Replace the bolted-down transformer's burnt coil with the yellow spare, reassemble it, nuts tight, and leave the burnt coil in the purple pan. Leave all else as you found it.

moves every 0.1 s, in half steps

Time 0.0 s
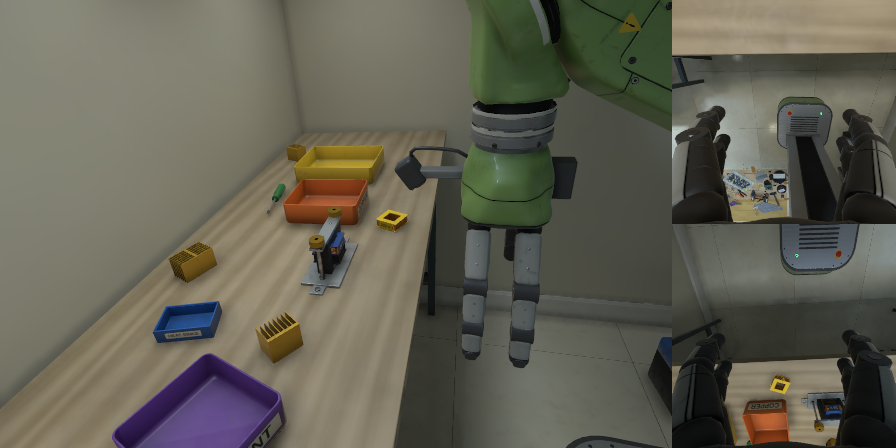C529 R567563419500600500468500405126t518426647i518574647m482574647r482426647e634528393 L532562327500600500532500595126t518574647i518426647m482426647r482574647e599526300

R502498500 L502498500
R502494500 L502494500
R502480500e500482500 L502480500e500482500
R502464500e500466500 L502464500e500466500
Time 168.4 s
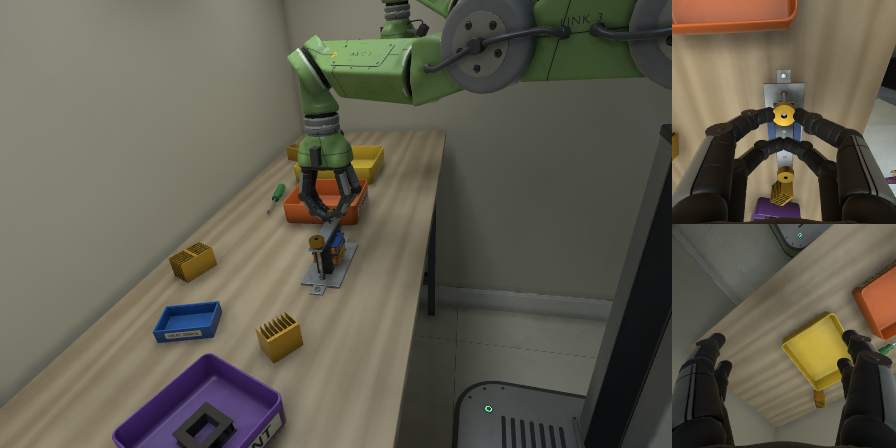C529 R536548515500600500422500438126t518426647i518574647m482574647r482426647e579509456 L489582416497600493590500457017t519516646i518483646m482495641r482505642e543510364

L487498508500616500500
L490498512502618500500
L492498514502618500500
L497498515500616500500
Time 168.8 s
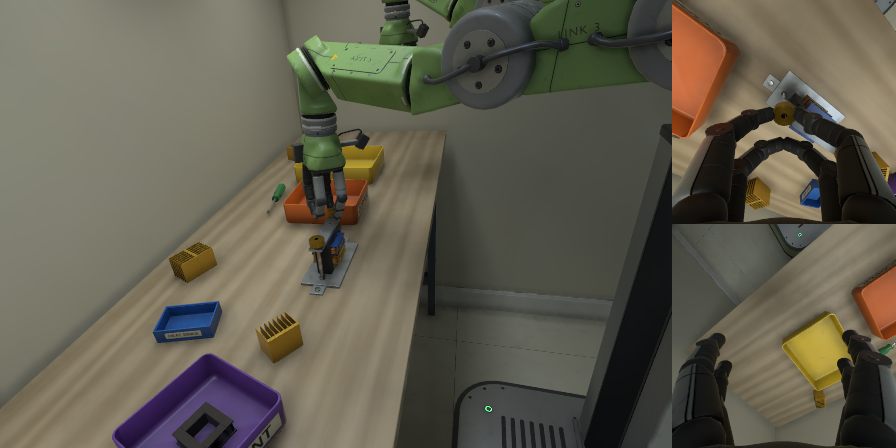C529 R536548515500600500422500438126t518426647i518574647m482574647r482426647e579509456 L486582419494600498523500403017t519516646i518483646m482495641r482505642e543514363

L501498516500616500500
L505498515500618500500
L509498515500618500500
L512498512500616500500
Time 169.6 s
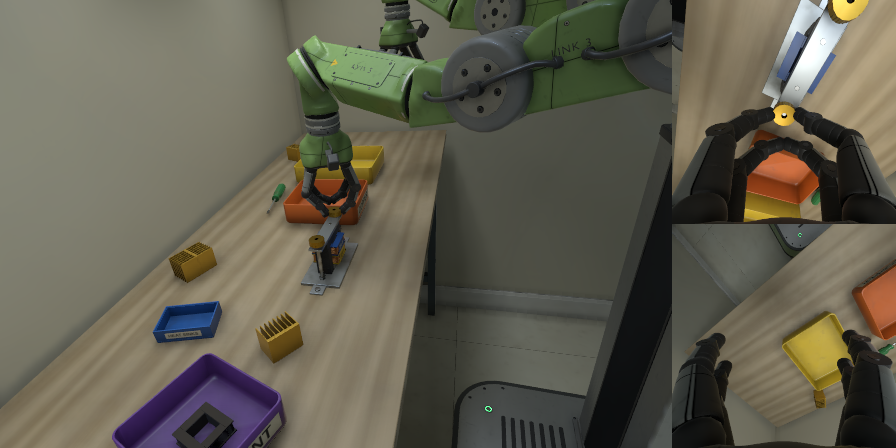C529 R536548515500600500422500438126t518426647i518574647m482574647r482426647e579509456 L490582424500600507400500494017t519516646i518483646m482495641r482505642e543520363

L512498498500568500500
L509498496500556500500
L511498496500556500500
L509498494500556500500
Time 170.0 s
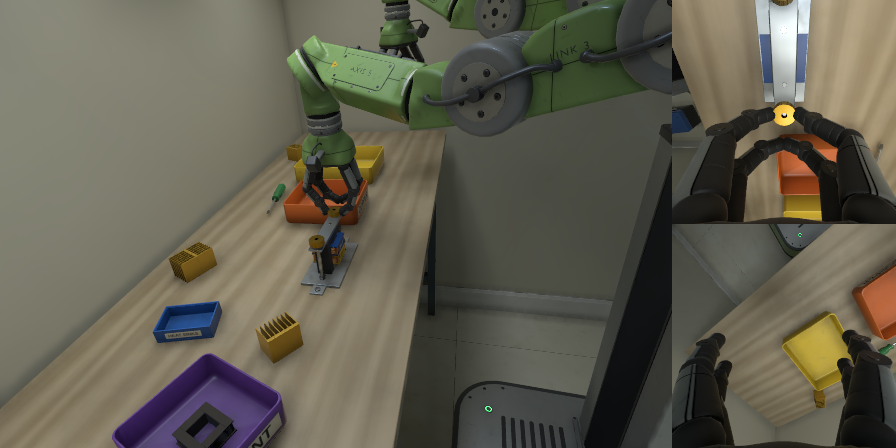C529 R536548515500600500422500438126t518426647i518574647m482574647r482426647e580509456 L492582424503600507407500537017t520516646i518483646m482495641r482505642e543521363

L509498494500556500500
L509498492500556500500
L509498492500556500500
L509498492500556500500
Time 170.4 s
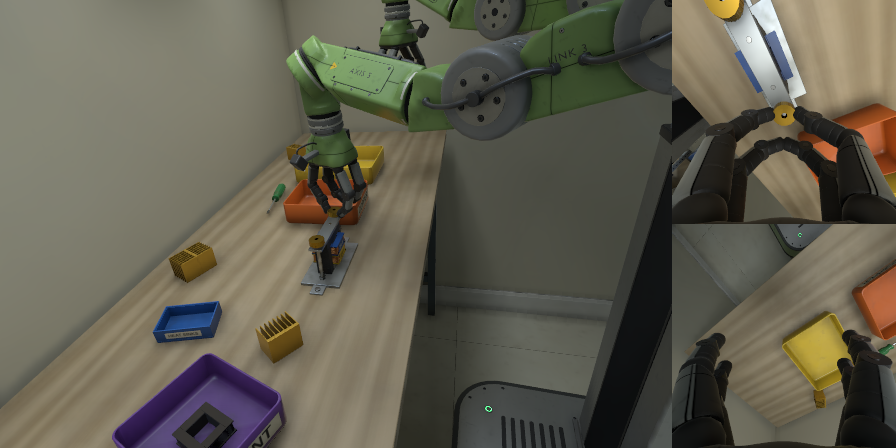C529 R536548515500600500422500438126t518426647i518574647m482574647r482426647e580509456 L494582423505600505430500572017t520516646i518483646m482495641r482505642e543522363

L506498491500558500500
L506498491500558500500
L506498491500554500500
L503498493500534500500i501539477m500524485
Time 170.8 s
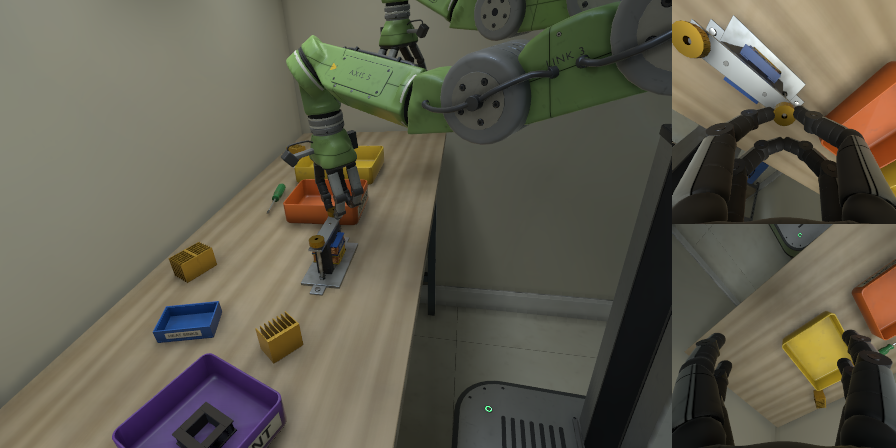C529 R536548515500600500422500438126t518426647i518574647m482574647r482426647e580509456 L494582421507600502463501593017t521516646i518483646m482495641r482505642e543523363

Le498542502
Le500542500
Li501537478e500544502
hold
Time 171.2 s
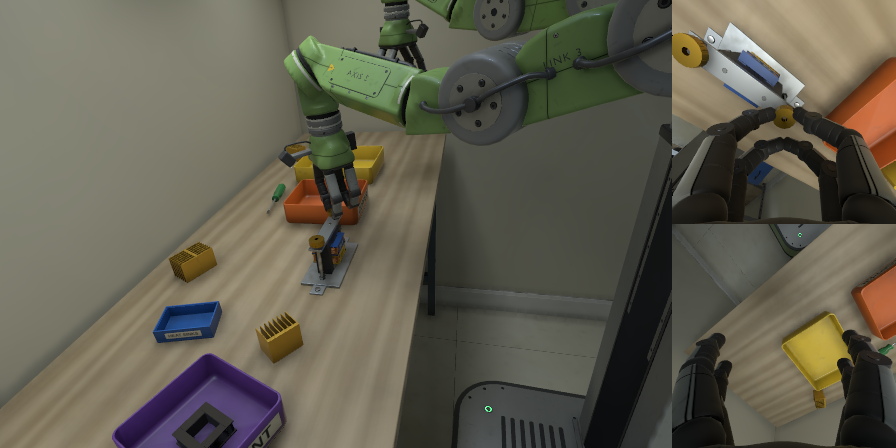C529 R536548515500600500422500438126t518426647i518574647m482574647r482426647e580509456 L494582421507600502465501594016t520516646i518484646m482495641r482505642e543523363

L508498500i501537478
Lt499480491i501529485m500519490r500481489
Lt499493497i500511496m500507497r500493497
L508496500t500501500i500499500m500499500r500501500
L508494500t500501500i500499500r500501500
Lt500501500i500499500m500499500r500501500
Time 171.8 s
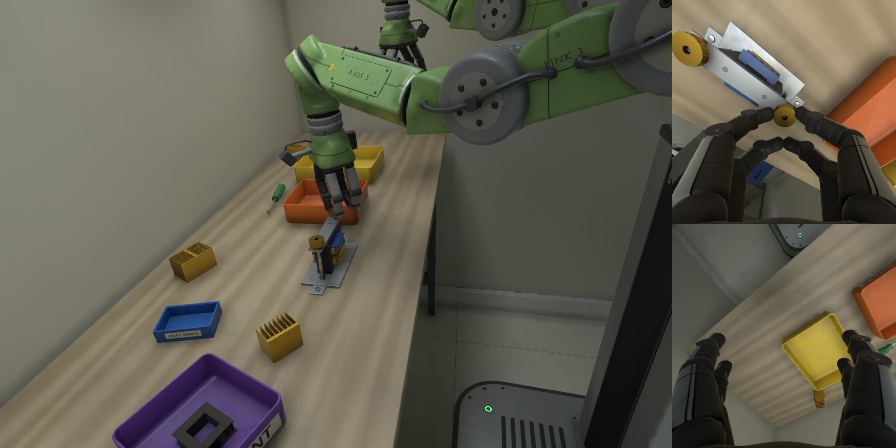C529 R536548515500600500422500438126t518426647i518574647m482574647r482426647e580509456 L494582421507600502466500594021t520519646i518481646m482493642r482507643e543523363

L506496501t500501500i500499500m500498500r500502500
L504492497t499504500i500496500m500492501r500508501
L499480492500498500500t499507500i500494500m500487503r500513503
L493468487500488502500t498507500m500487503r500514503
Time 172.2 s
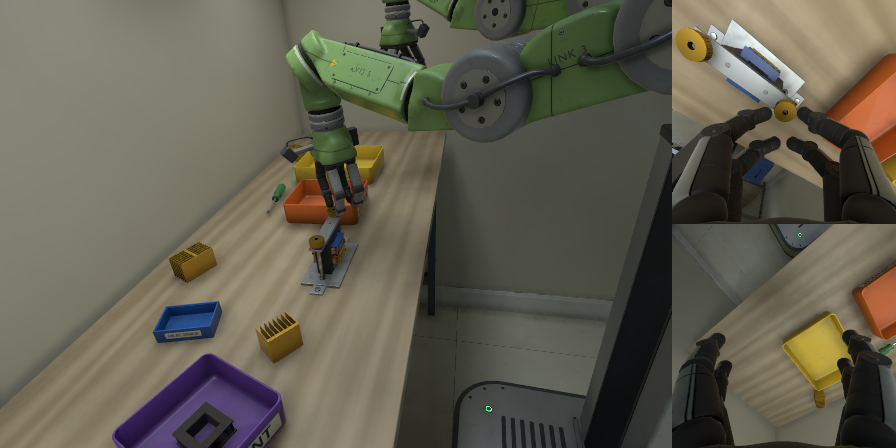C529 R536548515500600500422500438126t518426647i518574647m482574647r482426647e580509456 L495580421507600502465500594029t520523647i518478647m482487643r482513644e543522363

L491474483496454503500t499502500i500497500m500490503
L490486478494420501500m500494502r500506501
L489494472494404501500m500496501r500504501
L486496468494398501500
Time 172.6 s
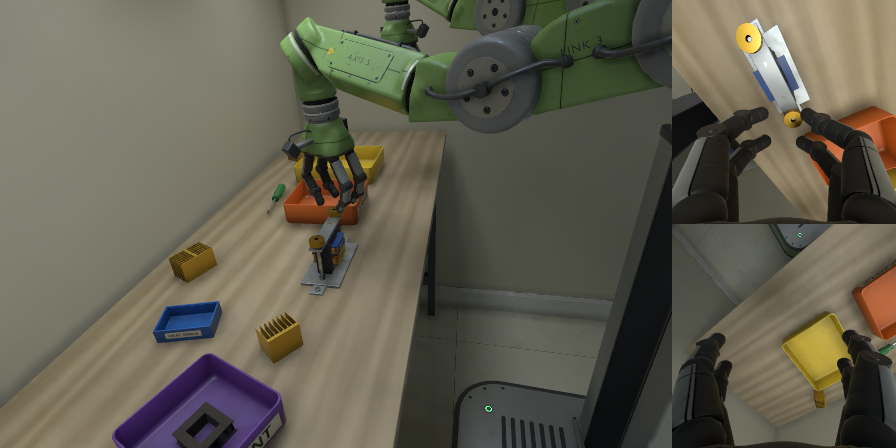C529 R536548515500600500422500438126t518426647i518574647m482574647r482426647e579509456 L492576417504600502423502564035t519525647i518475647m482477646r482523646e544519361

L484496466494396503500
L484498466494396503500
L484498466496396503500
L484498466497398505500
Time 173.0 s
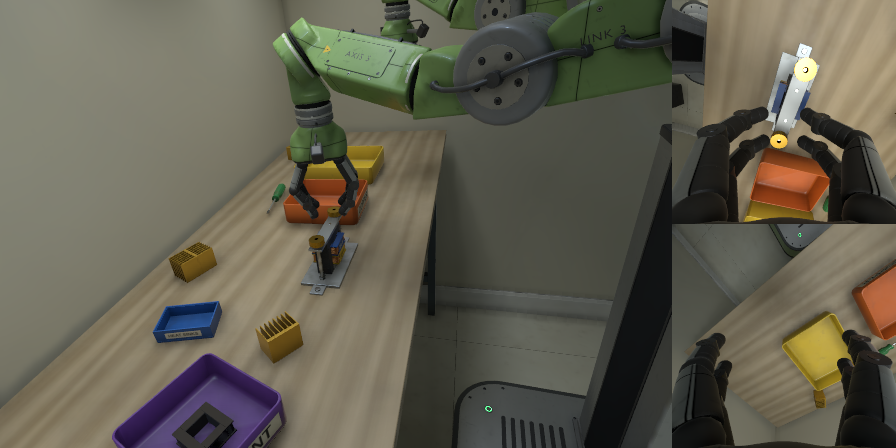C529 R536548515500600500422500438126t518426647i518574647m482574647r482426647e579509456 L489576411502600501400502500035t519525647i518475647m482475646r482525646e545516358

L484498466497398505500e504496489
L486498466499396504500e504502489
L484498466499396506500e504506489
L486498466501398506500e502506489
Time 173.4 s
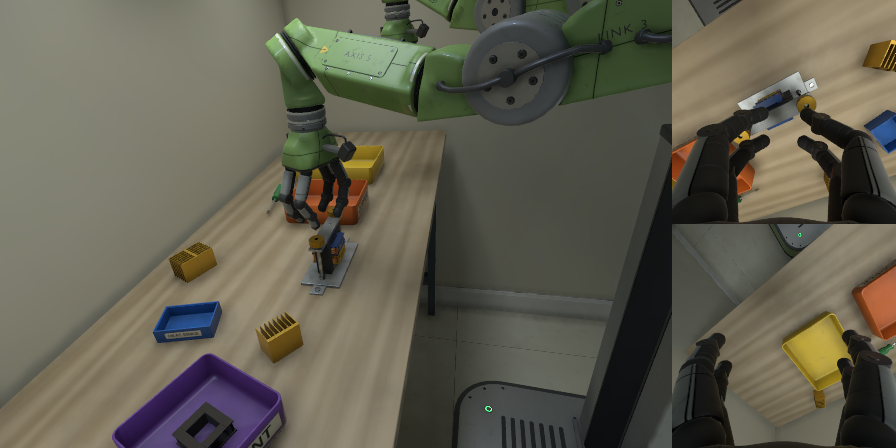C529 R536548515500600500422500438126t518426647i518574647m482574647r482426647e579509456 L485575403498600499430498429035t519525647i518475647m482475646r482525646e546516355

Re498498500 L484496466503398506500e502510489
L484498466503396506500e500506492
L486500468503398506500e502498491
Re500498500 L487502472503406506500e501506494
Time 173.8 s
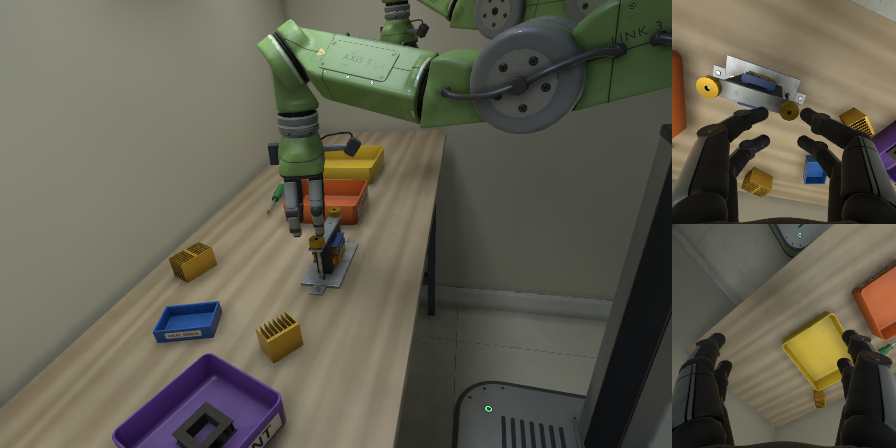C529 R536548515500600500422500438126t518426647i518574647m482574647r482426647e579509456 L480575396495600498510499400035t519525647i518475647m482475646r482525646e547517352

L492516479501436504500
L495528487500470502500t500497500i500503500m500502500r500498500
L499530494500490502500t500492500i500509500m500508500r500492500
L502524498t500493500i500507500m500506500r500494500
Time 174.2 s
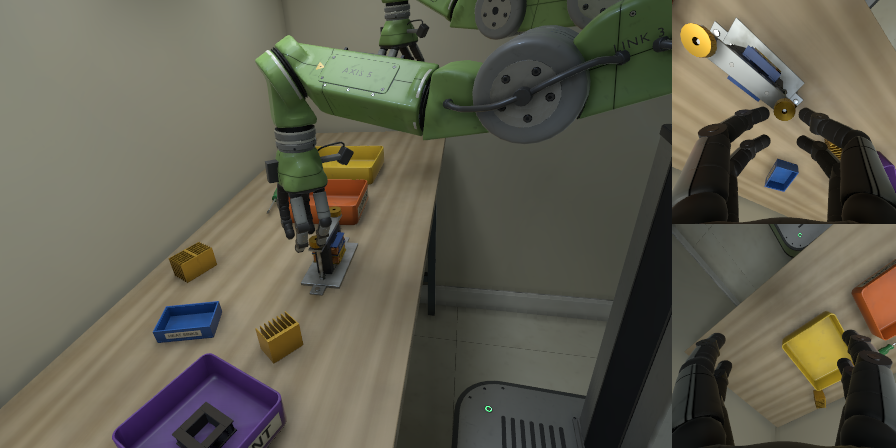C529 R536548515500600500422500438126t518426647i518574647m482574647r482426647e580508456 L479580393494600497540500408032t519524647i518476647m482476646r482524646e547520352

L502512498t500493498i500511497m500511497r500489497
Lt500484493i500523490m500523490r500476490
Lt500475487i500535480m500534481r500466481
Lt500474487i500536479m500529483r500471483
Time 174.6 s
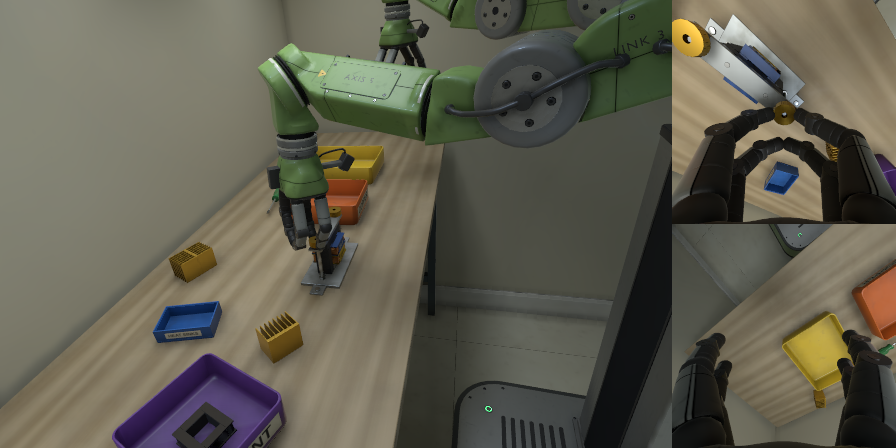C529 R536548515500600500422500438126t518426647i518574647m482574647r482426647e580508456 L479582393493600497540500408019t518517646i518483646m482493641r482506642e547521352

L502498500500508500500t500473487i500537479m500524486
L499498506500548500500t500474487
L498498513500590500500r500477486
L501498516502610500500
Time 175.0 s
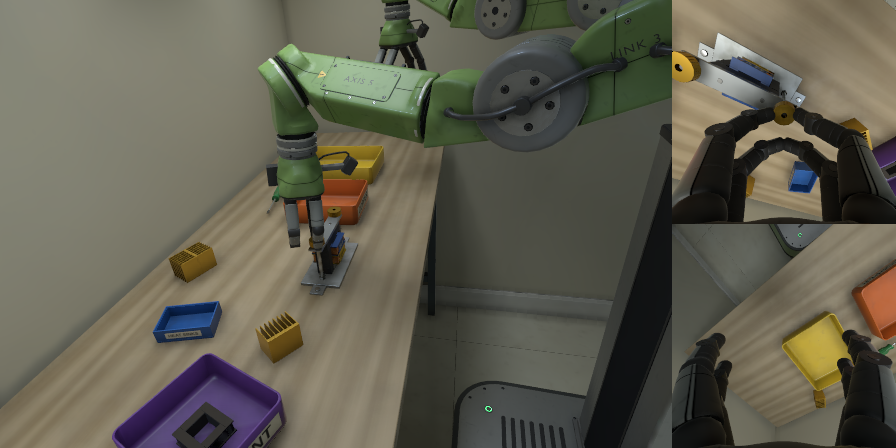C529 R536548515500600500422500438126t518426647i518574647m482574647r482426647e580508456 L478582394493600498516499401017t519516645i518483645m482495641r482505641e547522352

L505498515500612500500
L506498511500590500500
L507498507500568500500
L507498505500558500500
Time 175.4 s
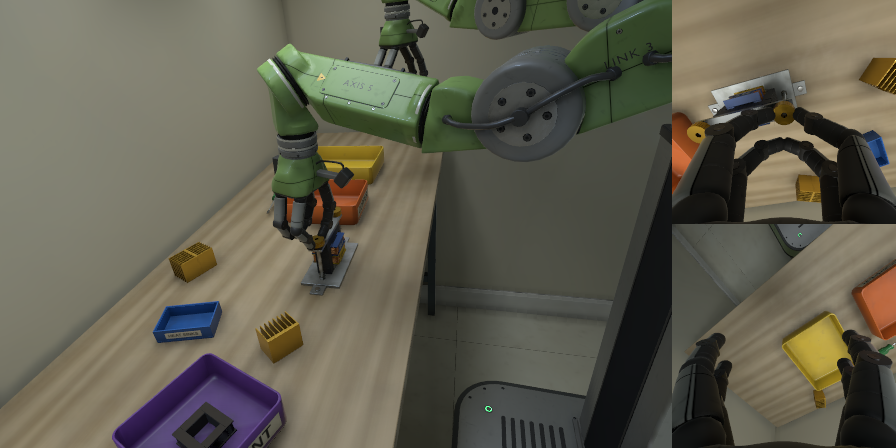C529 R536548515500600500422500438126t518426647i518574647m482574647r482426647e580508456 L479582397494600504441500419017t519516645i518483645m482495641r482505641e547524352

L509498504500556500500
L509498504500556500500
L509498502500558500500
L509498502500558500500
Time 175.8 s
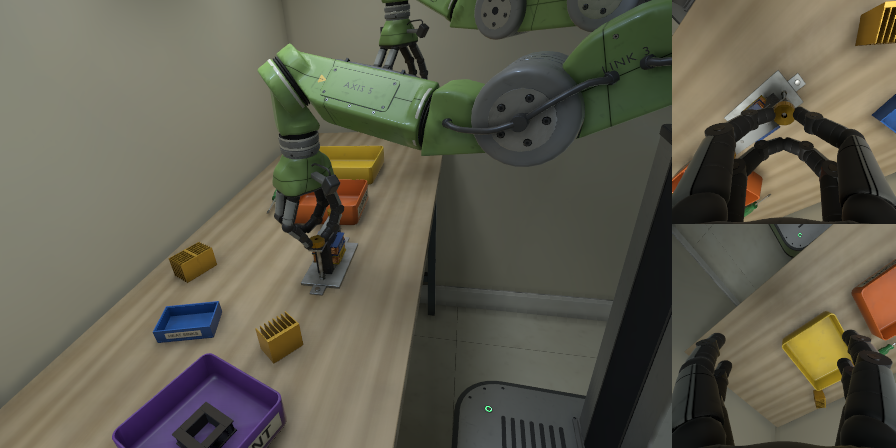C529 R536548515500600500422500438126t518426647i518574647m482574647r482426647e580508456 L481582398496600506413500451017t520516645i518483645m482495641r482505641e547526352

L509498502500556500500
L510498500500556500500
L510498500500558500500
L510498498500558500500
